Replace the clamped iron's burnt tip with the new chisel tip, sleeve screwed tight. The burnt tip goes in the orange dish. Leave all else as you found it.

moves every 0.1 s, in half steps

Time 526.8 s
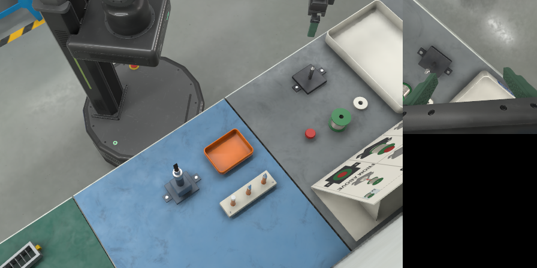C566 R570786471500600500514500599110e495675489

R497498500500500500460
R490496490500512500460
R475492472500530500460
R456486448501548498500
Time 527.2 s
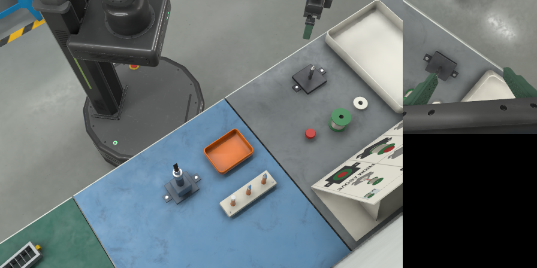C566 R566785467500600500529500596099e494674488

R440482430501564498500
R430480420500572500460
R428482416499574502474
R428482416499574502500
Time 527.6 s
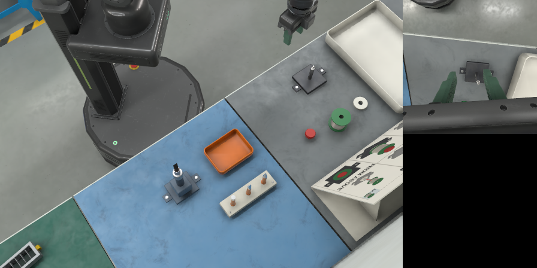C566 R552781450500600500574500568044e484668481

R428482416500574500500
R426482417500574500500
R428482419500574500500
R429484417499574502500
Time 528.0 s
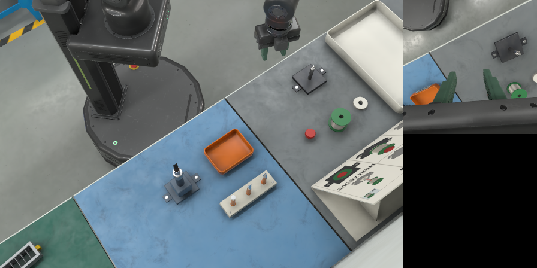C566 R538778434501600501597499525044e475664474

R429484417499574502500
R426484417499574502500
R426482417500574500500
R429482417500574500500
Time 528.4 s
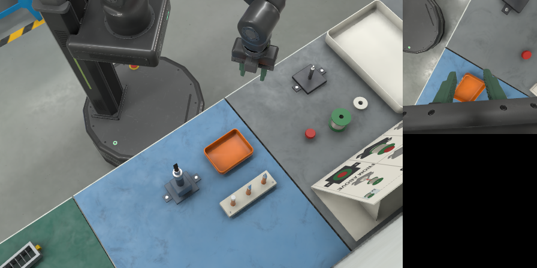C566 R521774414501600501593500463044e467662467

R429482417499574502500
R428484419499574502500
R428484419499574502500
R428484419499574502500
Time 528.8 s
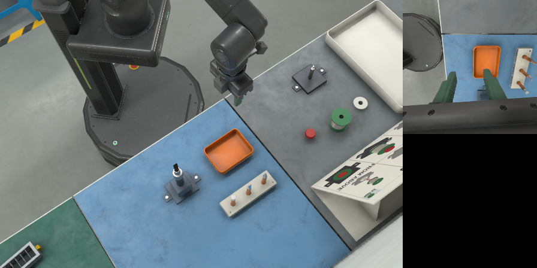C566 R505771396500600501559500420044e461661460

R429484417497574500500
R428484419497574500500
R428484419500574500500
R428484419500574500500
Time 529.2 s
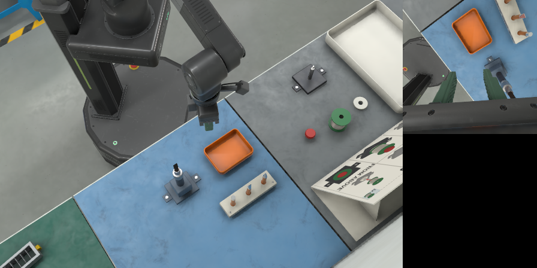C566 R490768378501600501508501400044e457663452

R429484417499574502500
R428484419499574502500
R428484419499574502500
R433484425499574502500
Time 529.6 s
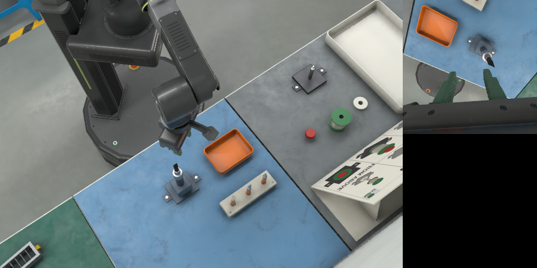C566 R474765360500600500454500411044e452666442

R442488434500574500500
R459490454500566500500
R479496478499554502500
R495498496499534502500
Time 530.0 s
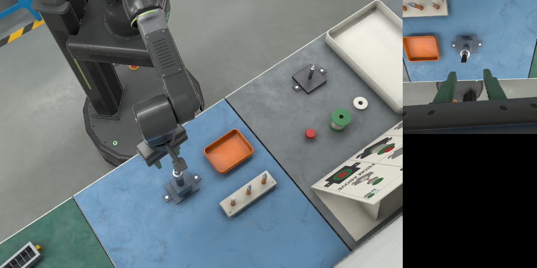C566 R467763351500600501421500438044e450669435

R499498502497514500500
hold
R499498504500500500500
hold
R499500502500500500496
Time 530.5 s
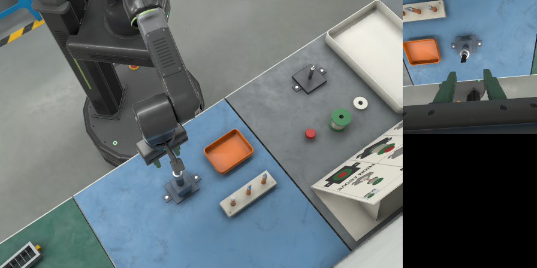C566 R467763352500600500418500443044e450669436

R508514503
R519536504
R521566505
R514590505
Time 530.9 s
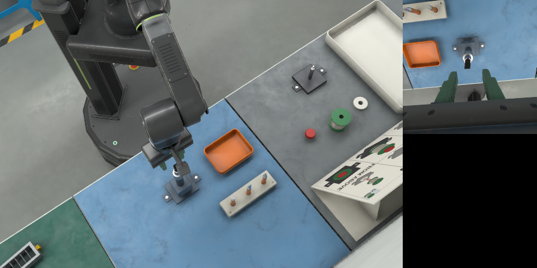C566 R469769352500600500418500443041e452671433

R505596504
R500590503
R499570502
R499548502
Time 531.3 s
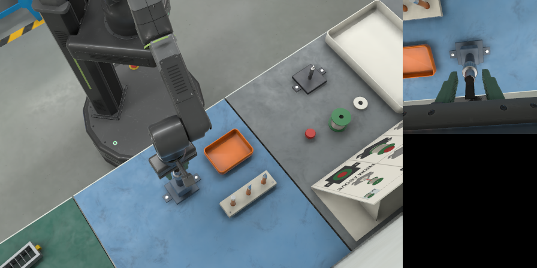C566 R471790352500600500418500443040e456678426

R499526502
hold
R500500503
R500498503500500500472
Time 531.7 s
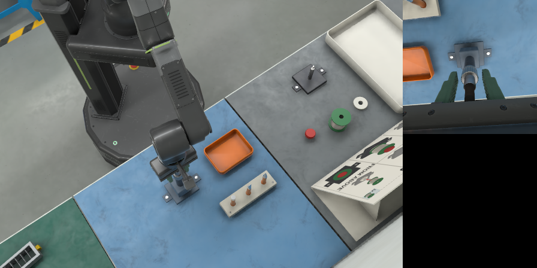C566 R471794352500600500418500443040e456679424

hold
hold
hold
hold
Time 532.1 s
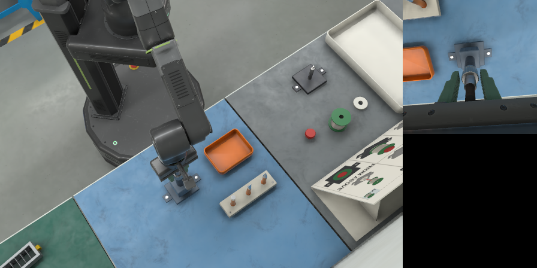C566 R471794352500600500418500443026e456679424

hold
hold
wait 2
R499498502500492500500
R499498502500454500500
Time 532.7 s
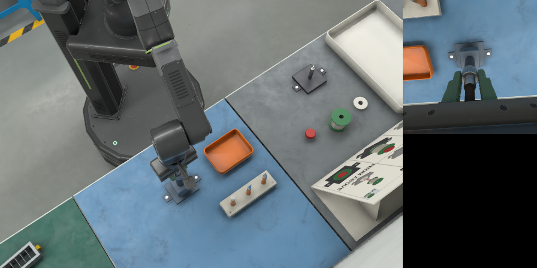C566 R471794352500600500421500439026e456679424

R499498502498410499500
R499498502498390499500
R500498503500386500500
R500498503500386500500
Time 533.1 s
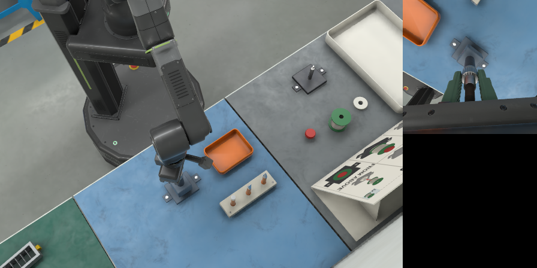C566 R471794352500600500489500401026e456679424

R500498503500388500500
R500498503500388500500
R500498503500388500500
R500498503500388500500
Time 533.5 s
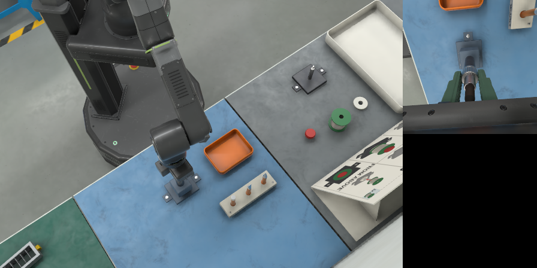C566 R471794352500600500558500419026e456679425

R500498503500386500500
R500498503500386500500
R499498504500388500500
R499498504500388500500
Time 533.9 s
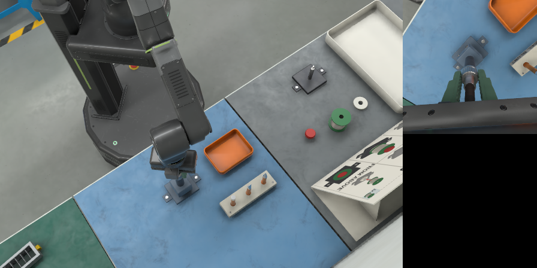C566 R471794352500600500600500499026e456679425

R499498504500388500500
R499498504500388500500
R499498504500388500500
R499498504500386500500
